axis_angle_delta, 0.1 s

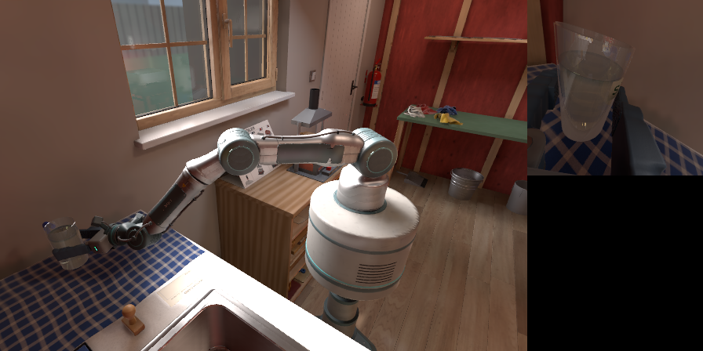R 4 927 217, 28 94 -18, 96 -28 1, 77. Base. Camera -743 400 822, 87 -8 -48, -8 -100 1

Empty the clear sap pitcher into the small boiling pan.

position: 0.0 -0.1 3.4; rotation: 0.69 0.68 -0.24 0.5; gripper: 6.8
base: 0.0 0.0 0.0
